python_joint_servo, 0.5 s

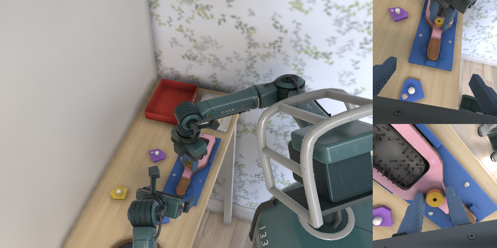R joints 67 54 -73 103 -103 91 160, 453 -260 44, 0 1 -100, -92 39 0, 32. L joints 43 13 -48 106 -120 75 -17, 426 -94 111, 11 -73 -68, -99 -14 -1, 110. Torso joints 368. Base. Camera 21 513 1170, 34 -59 -73, -89 -45 -4
right.servo_j([1.163, 0.941, -1.267, 1.801, -1.802, 1.584, 2.797])
right.gripper.move(0.032)
left.servo_j([0.753, 0.233, -0.846, 1.854, -2.088, 1.315, -0.298])
left.gripper.move(0.110)
torso.move(0.368)
base.move(0.000, 0.000, 0.000)

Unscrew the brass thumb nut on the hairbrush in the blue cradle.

right.servo_j([1.181, 0.945, -1.292, 1.802, -1.795, 1.572, 2.163])
right.gripper.move(0.000)
